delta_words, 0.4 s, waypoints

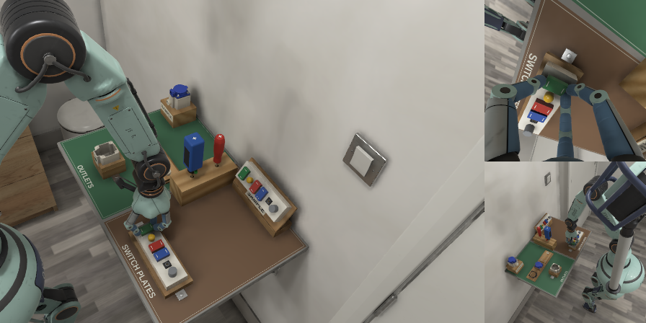R -108 917 572, 0 100 -1, 82 0 57, 25, tips 0 -42 147, 8 6 147, -8 6 146. Base. Camera 1776, 10 74 66, 99 -14 0

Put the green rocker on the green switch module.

R right 0 tipaway 0 open 32t500475499i508505499m491505499 B501500500
